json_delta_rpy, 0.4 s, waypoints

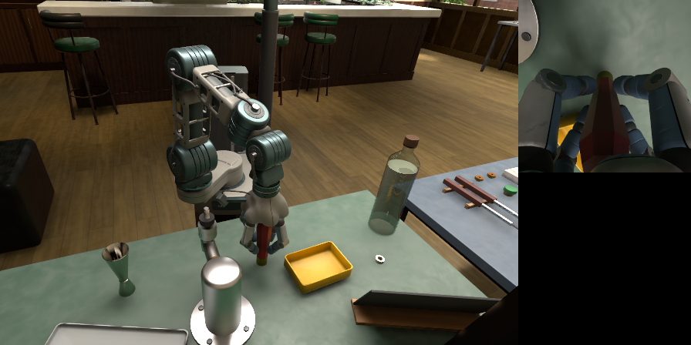R 449 70 991, 0 0 -100, -62 78 0, 35, tips 0 -26 158, 27 0 157, 0 28 158, -28 0 157. Base. Camera 987 -54 1556, -82 16 -55, 17 98 4

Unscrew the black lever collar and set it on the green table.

{"arm": {"position": {"x": 0.0, "y": -0.1, "z": 71.1}, "rotation": {"roll": -0.1, "pitch": 0.2, "yaw": -17.5}, "grip": 0.40, "thumb": {"thumb_x": 0.0, "thumb_y": -15.3, "thumb_z": -0.5}, "index": {"index_x": 14.9, "index_y": 0.0, "index_z": 0.0}, "middle": {"middle_x": 0.0, "middle_y": 13.4, "middle_z": -0.8}, "ring": {"ring_x": -14.4, "ring_y": 0.0, "ring_z": 0.0}}}
